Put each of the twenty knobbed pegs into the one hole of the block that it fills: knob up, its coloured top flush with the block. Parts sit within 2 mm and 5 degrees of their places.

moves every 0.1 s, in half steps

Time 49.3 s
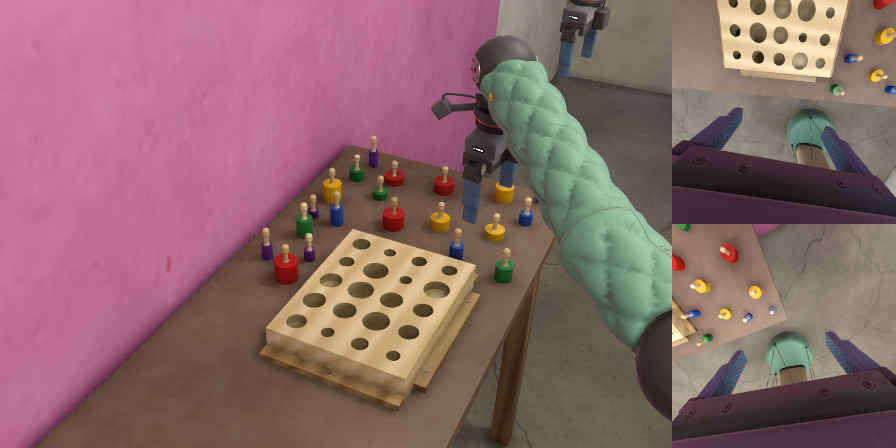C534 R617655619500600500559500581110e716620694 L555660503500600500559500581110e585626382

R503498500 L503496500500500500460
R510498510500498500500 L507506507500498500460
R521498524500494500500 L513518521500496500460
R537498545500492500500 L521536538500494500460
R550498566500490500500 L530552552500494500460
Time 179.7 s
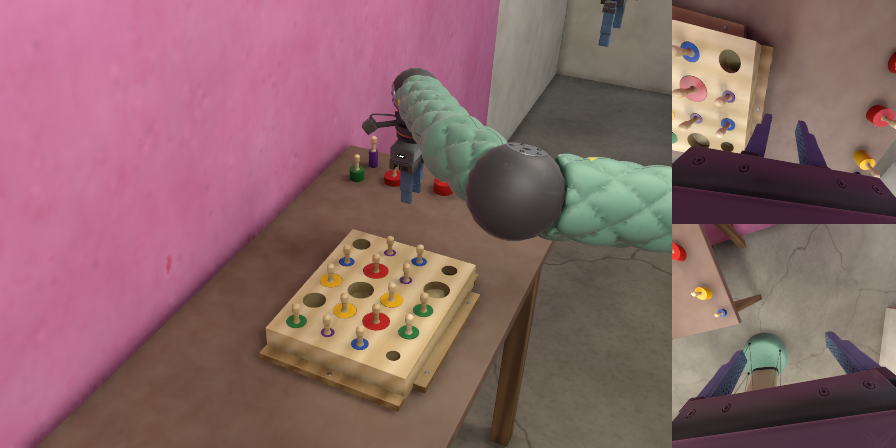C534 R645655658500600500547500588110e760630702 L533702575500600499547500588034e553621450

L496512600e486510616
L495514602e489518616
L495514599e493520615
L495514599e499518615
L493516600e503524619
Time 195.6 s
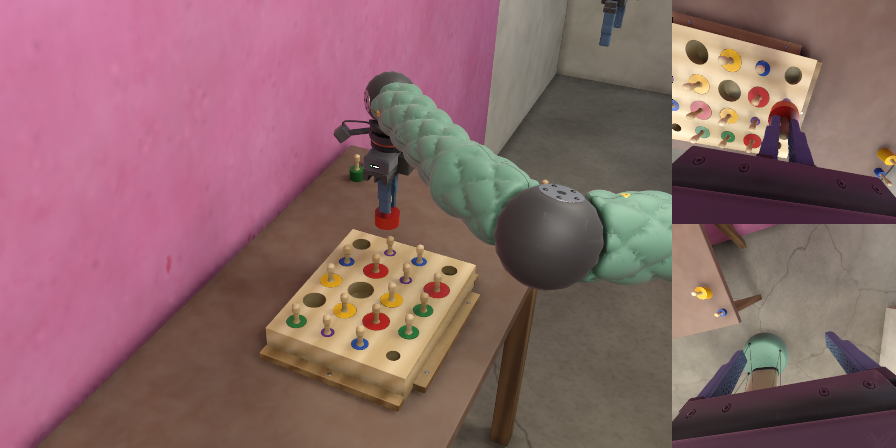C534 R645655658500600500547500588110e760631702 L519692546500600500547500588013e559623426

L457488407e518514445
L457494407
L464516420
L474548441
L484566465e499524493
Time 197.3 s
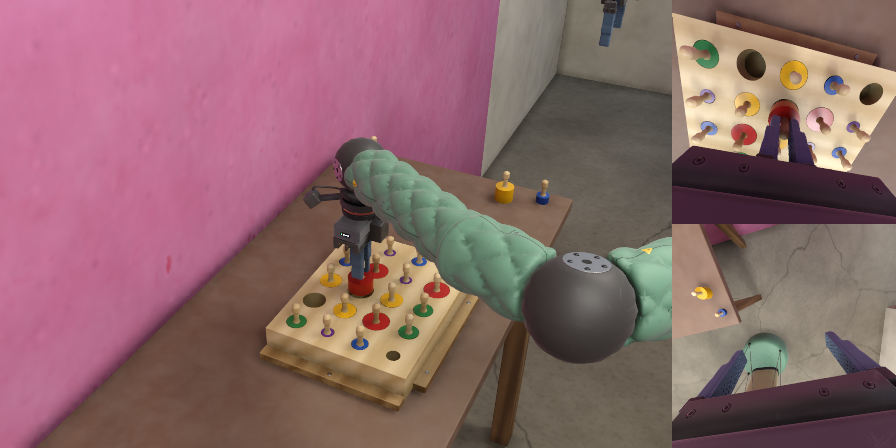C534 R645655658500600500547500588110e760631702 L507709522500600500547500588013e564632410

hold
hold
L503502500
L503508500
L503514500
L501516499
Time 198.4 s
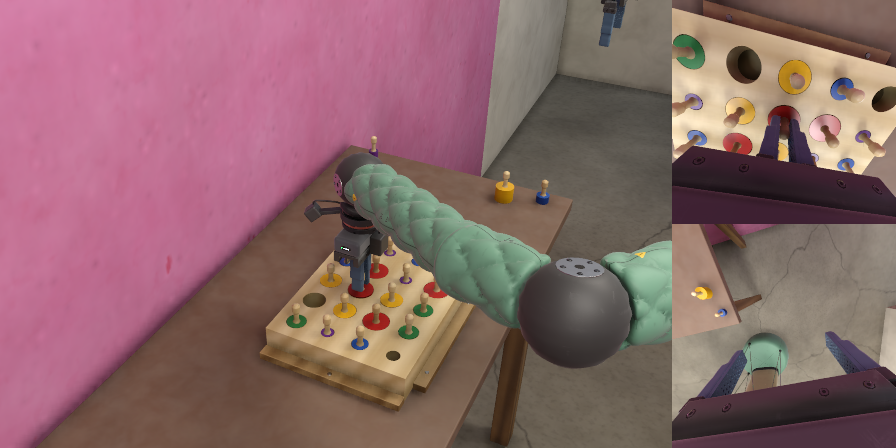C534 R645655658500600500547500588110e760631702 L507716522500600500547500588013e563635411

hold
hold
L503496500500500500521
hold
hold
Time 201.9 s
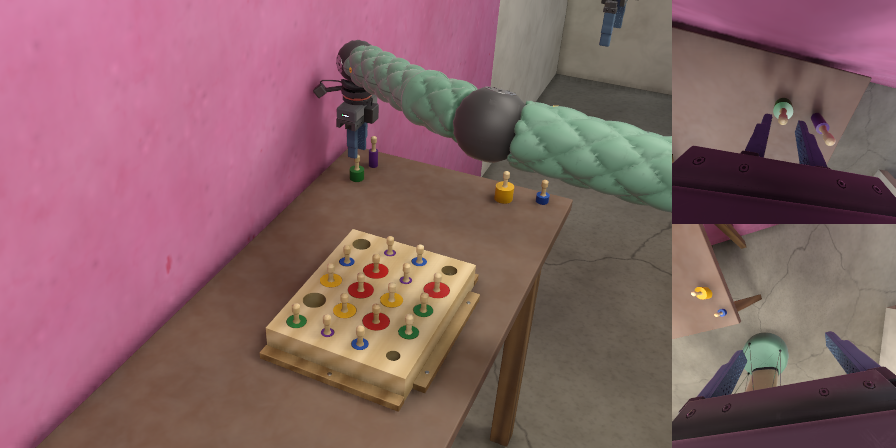C534 R646655658500600500547500588110e760630702 L508714638500600500547500588034e560637523

L500496497
hold
L500508497
L499528496
L499538496
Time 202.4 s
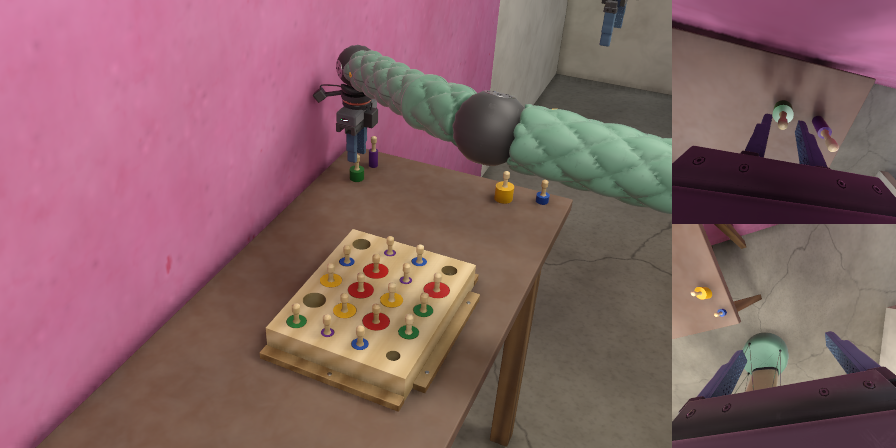C534 R646655658500600500547500588110e760630702 L508718638500600500547500588034e560638523

L500536497
L501520496
L501504496
hold
L501498499500500500466
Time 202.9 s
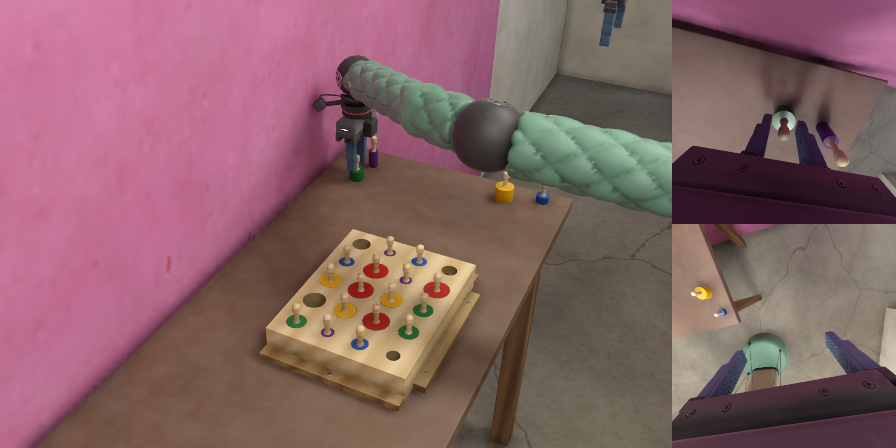C534 R646655658500600500547500588110e760630702 L508722638500600500547500588034e559642523

L501498499
hold
hold
hold
hold
L501494496
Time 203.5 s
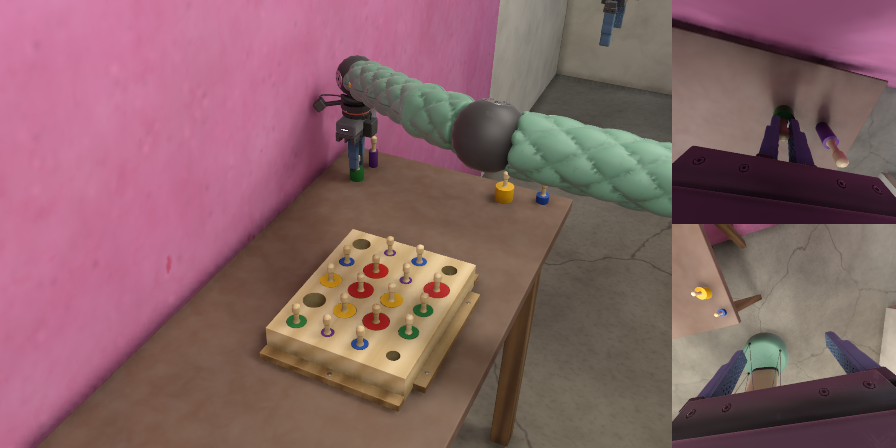C534 R646655658500600500547500588110e760630702 L508723638500600500547500588013e560642524

L501484487
L501472476
L500464452e491482469
L501462428e483476446
L502462412e480478429
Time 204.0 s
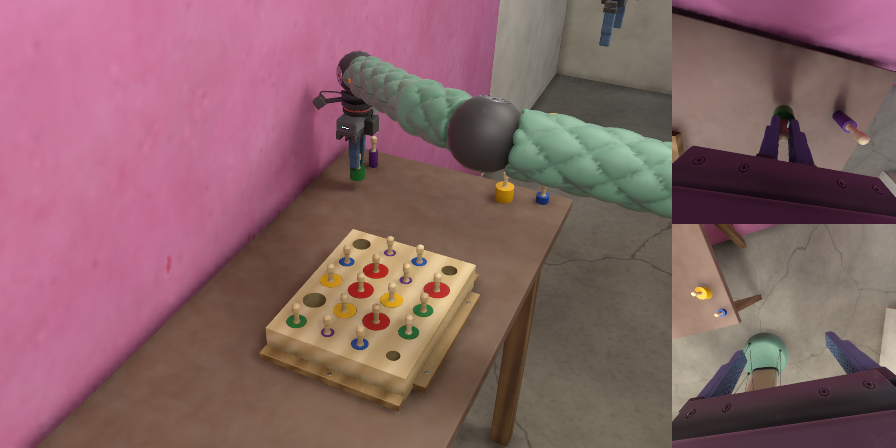C534 R646655658500600500547500588110e760630702 L508715626499600500547500588013e556635512

L501466405
L500470404
L501474402
L501474400e490490417
L502474398e494486418
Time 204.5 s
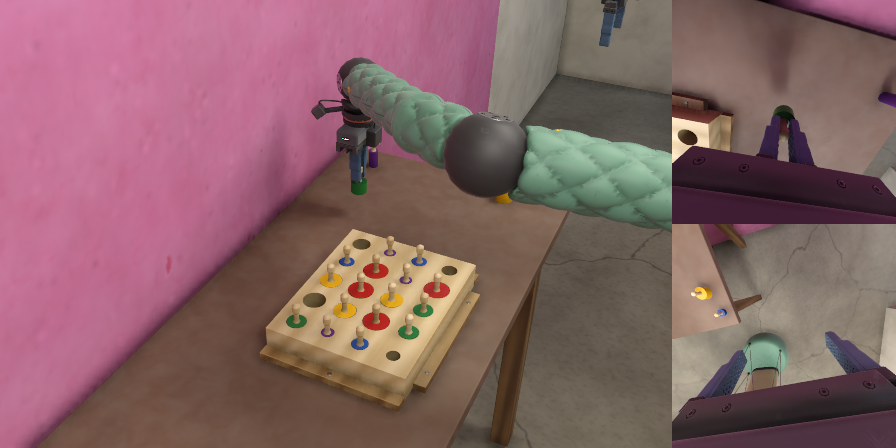C534 R646655658500600500547500588110e760631702 L508708600500600500547500588013e551628484

L502476401e497492421
L501478400e498496422
L500482401e501500422
L500486401e504504422
L501492400e507506422
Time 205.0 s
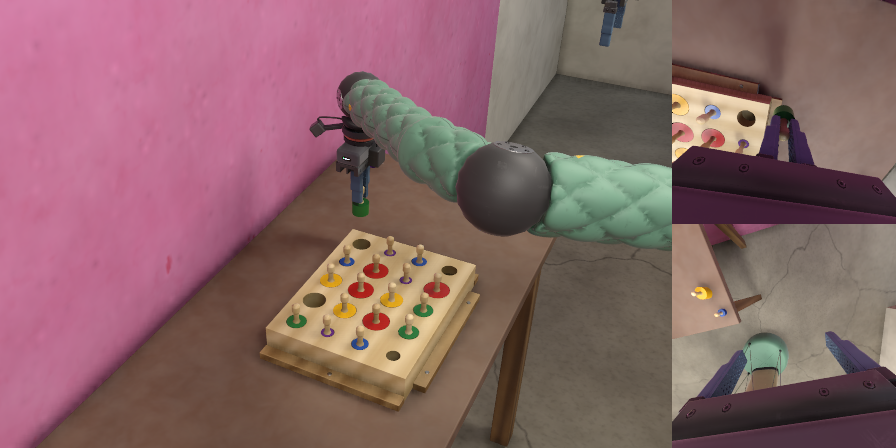C534 R646655658500600500547500588110e760631702 L508704572500600500547500588013e552625457

L502496407e508508429
L503508424e505514449
L501518442e503518466
L500518469e499518490
L501516487e496514507
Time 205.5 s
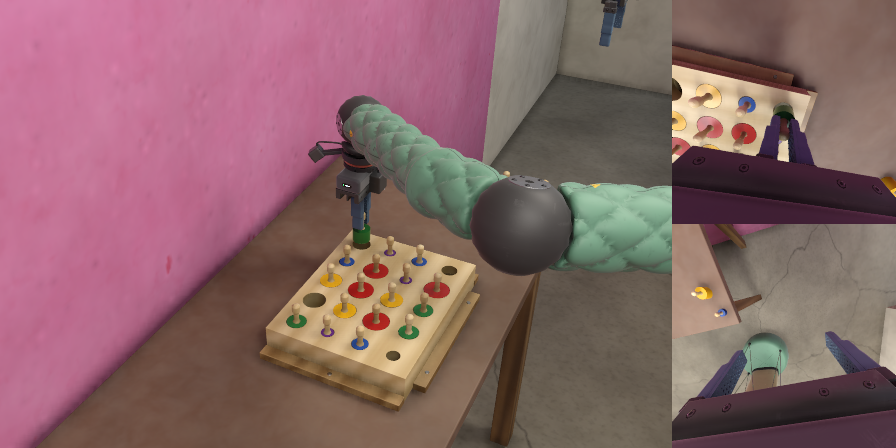C534 R645655658500600500547500588110e760631702 L508708557500600500547500588013e554627441

Le496508513
hold
L504496499
hold
hold
hold
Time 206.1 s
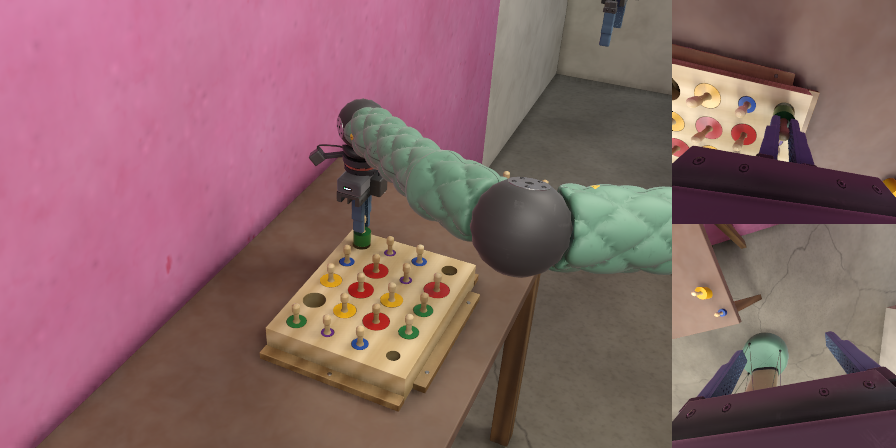C534 R645655658500600500547500588110e760631702 L508708556500600500547500588013e554627440

L500498500
L499498499
hold
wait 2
L503498500
L504500501
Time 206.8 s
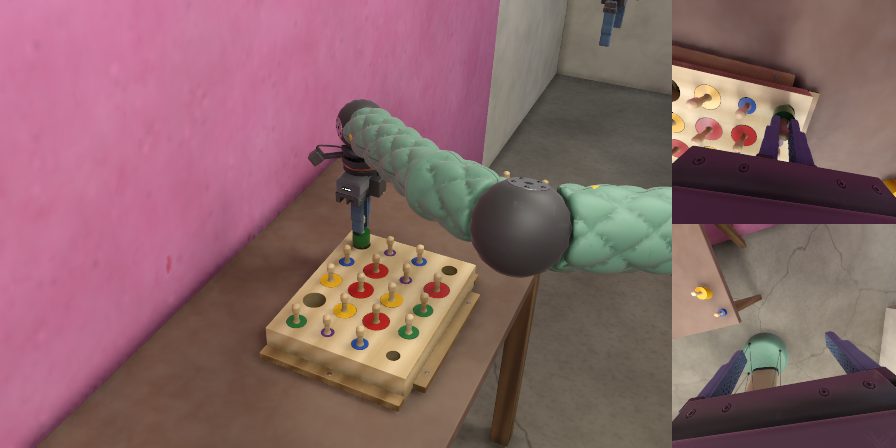C534 R645655658500600500547500588110e760631702 L508709556500600500547500588013e554627440

L504504501
L503508500
L501512499
L501518499
L501522499
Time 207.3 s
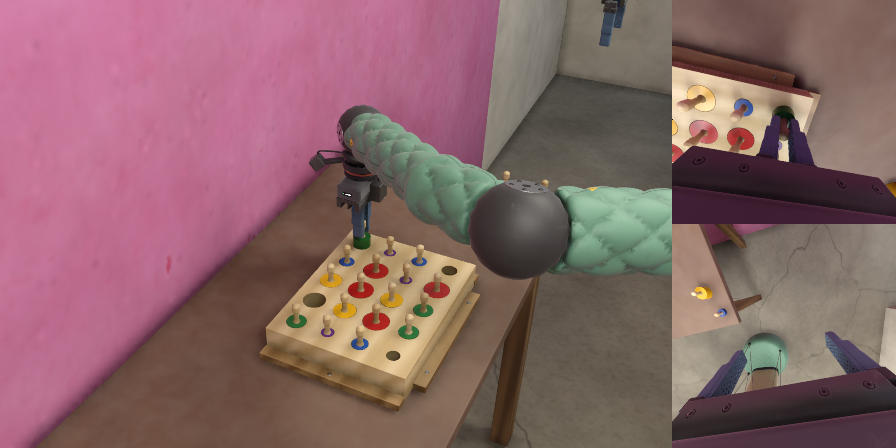C534 R646655658500600500547500588110e760631702 L508712557500600500547500588013e553629441

L501518499
L501514499
L503508497
hold
hold
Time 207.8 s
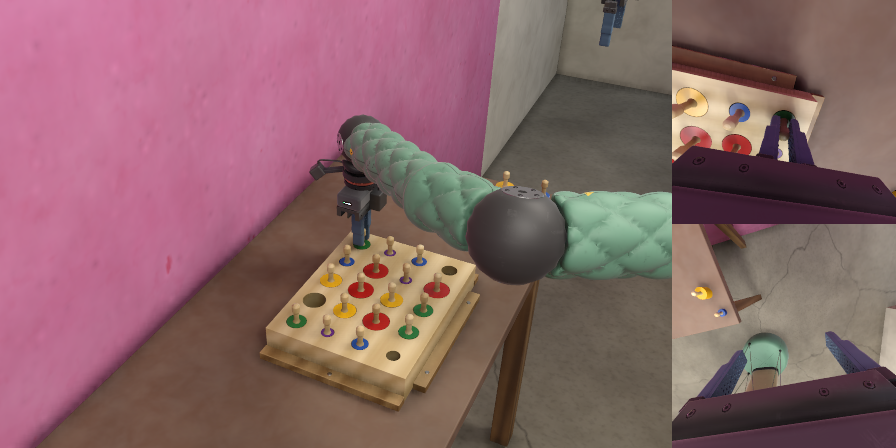C534 R645655658500600500547500588110e760631702 L508716556500600500547500588013e553631441

hold
L501498499500500500521
hold
hold
hold
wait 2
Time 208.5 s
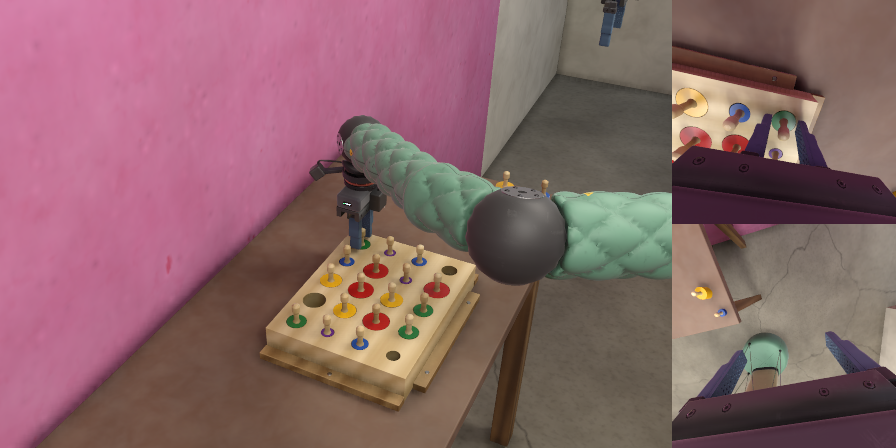C534 R645655658500600500547500588110e760631702 L508716556500600500547500588034e553631441

L503486500
L503468500e499488516
L506444503e501478513
L514422508e501474516
L533426521e500478520
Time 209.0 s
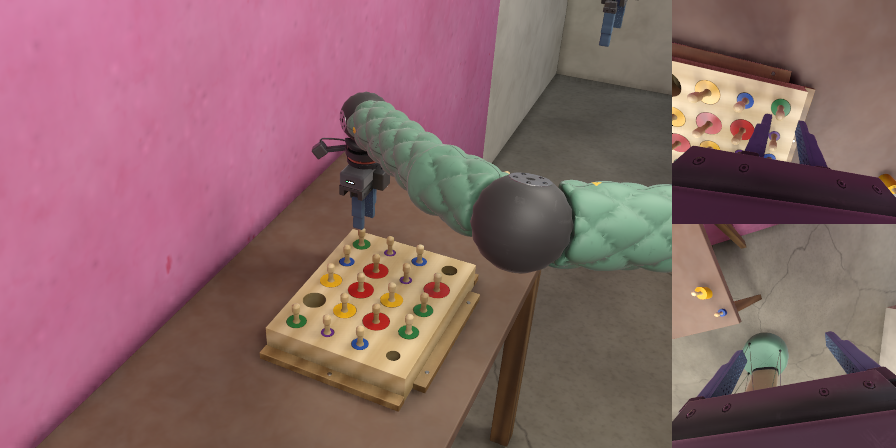C534 R645655658500600500547500588110e760631702 L510704558500600500547500588034e554626441

L558450541e497480534
L575476555e495484545
L581490558e492490554
L585494559e492492557
L584500558e492496559
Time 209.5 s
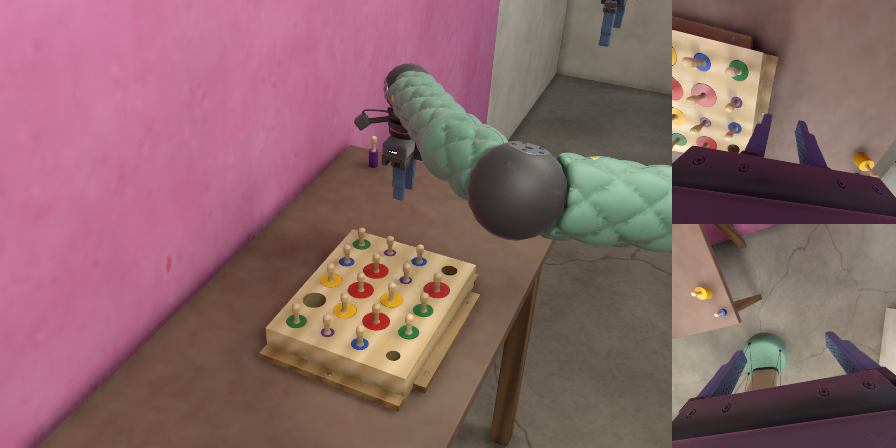C534 R645655658500600500547500588110e760631702 L531699573500600500547501588034e554620449

L582502556e493494564
L581504558e493498564
L584504558e495498568
L582506556e496498572
L582506559e497498574
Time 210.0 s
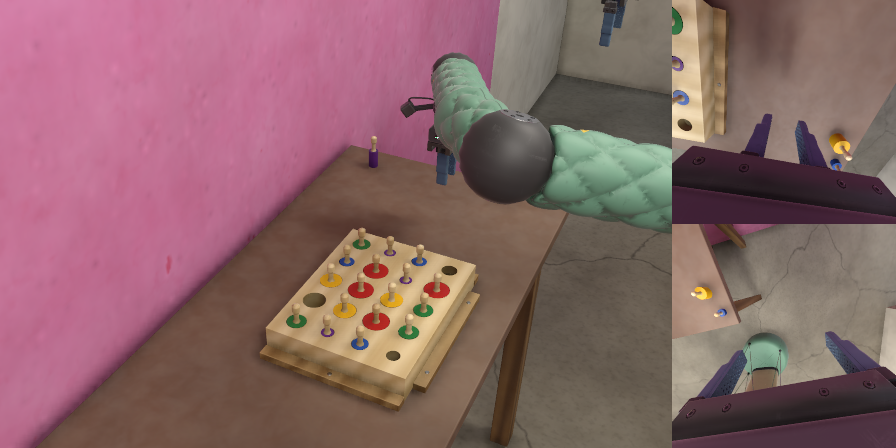C534 R646655658500600500547500588110e760631702 L554701590500600499547501588034e553617464

L582506559e499500578
L581508555e500502576
L581510555e503504579
L578514555e505508581
L579518553e507510586
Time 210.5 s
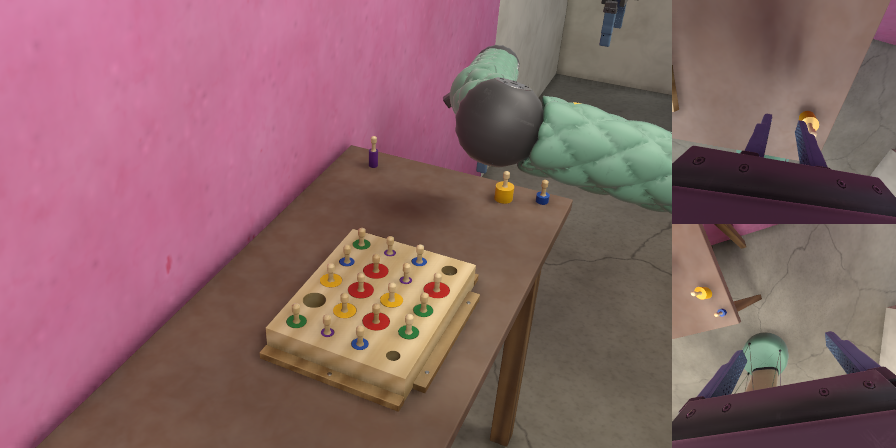C534 R646655658500600500547500588110e760631702 L576705606500600499547501588034e554616484

L571520548e507512578
L558522541e506518565
L543524528e504520552
L523522511
L510514504
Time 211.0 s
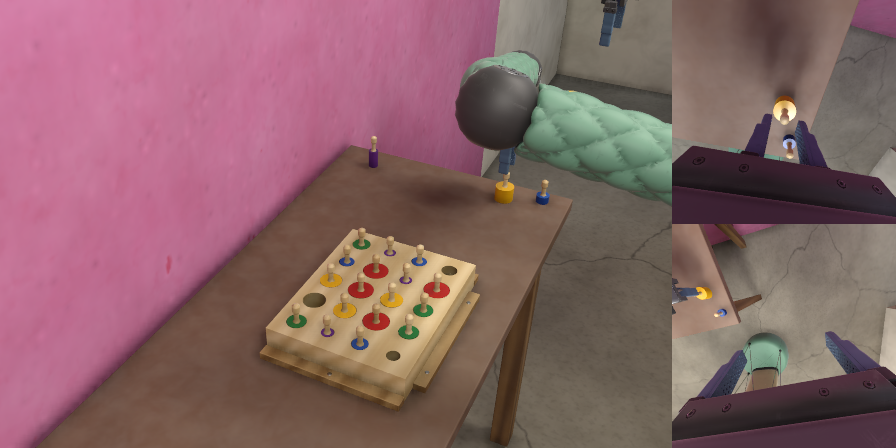C534 R646655658500600500547500588110e759630702 L588712615500600499547501588034e556617498

L503504500
hold
hold
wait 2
L500498494
hold
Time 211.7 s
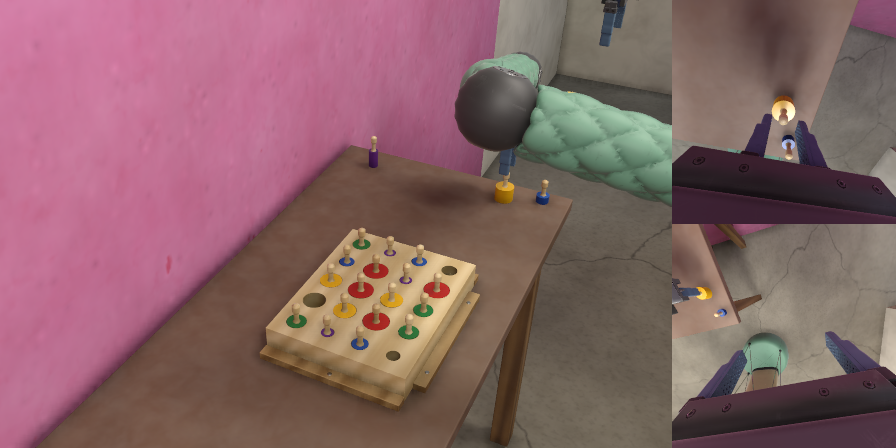C534 R646655658500600500547500588110e760630702 L588712615500600500547500588034e556618498

L500496497
hold
hold
L500518497
L500538497
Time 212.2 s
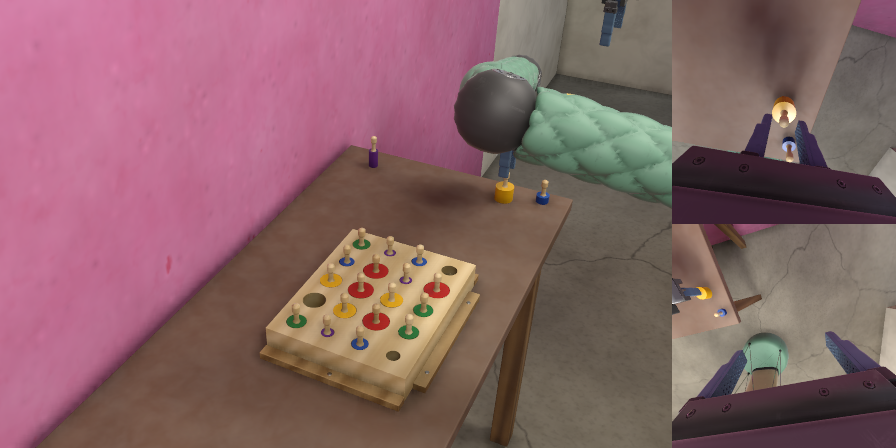C534 R646655658500600500547500588110e760630702 L588715615500600500547500588034e555619499

L500540497
L500528497
L500514497
hold
hold
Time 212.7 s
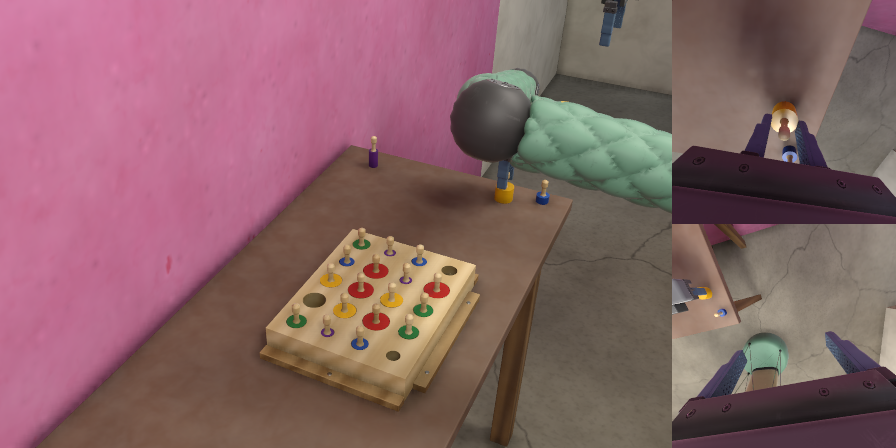C534 R646655658500600500547500588110e760630702 L588721615500600500547500588034e555623500

L501496499500500500466
Le501502510
L500498497
hold
L500496497
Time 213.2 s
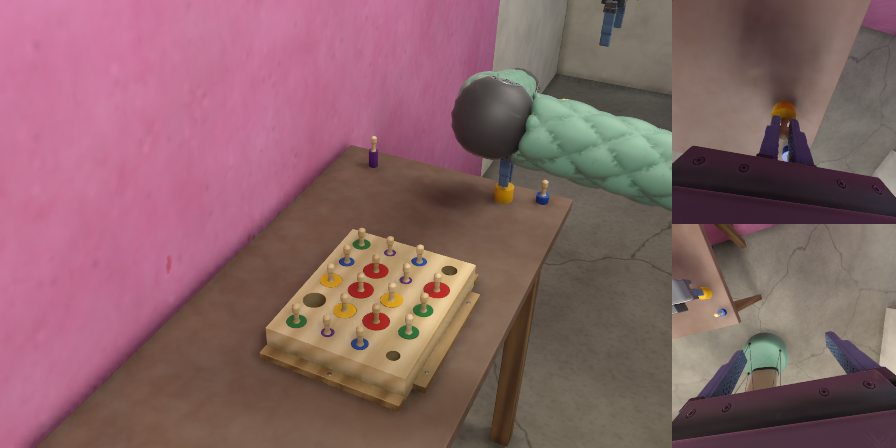C534 R646655658500600500547500588110e760630702 L588720615500600499547500588012e555622500

L497482494
L493464490
L479446476
L462438456e496480451
L446442441e494482435
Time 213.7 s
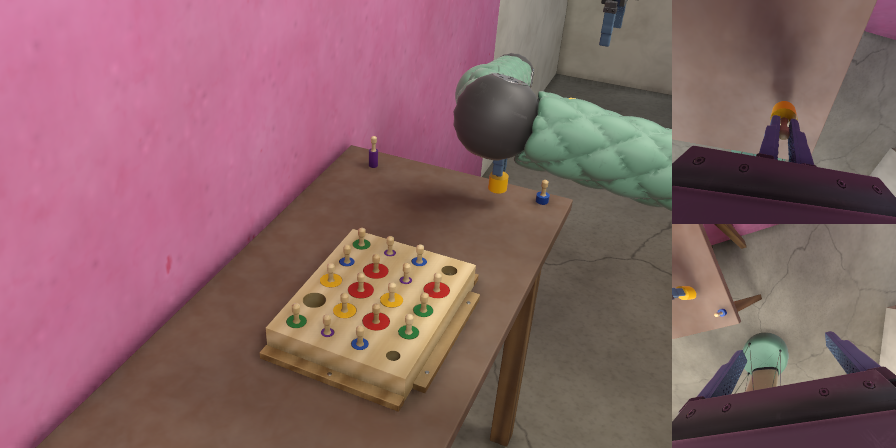C534 R646655658500600500547500588110e760630702 L583711610500600500547500588012e554618492

L436450434e493492428
L429458430e493500422
L429466430e495502425
L428472428e497506426
L428474425e498510428
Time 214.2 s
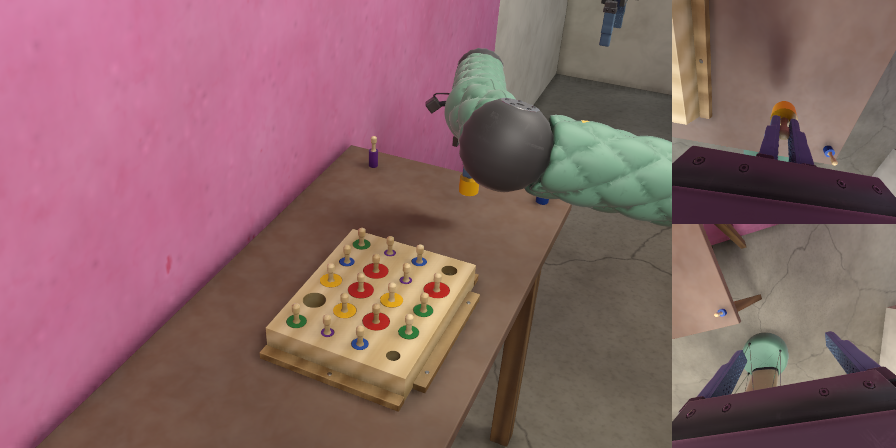C534 R646655658500600500547500588110e760631702 L562700589500600500547500588012e553615468

L426478424e501510428
L426482424e503512432
L428482425e504512436
L425480425e505514441
L425482425e505518443
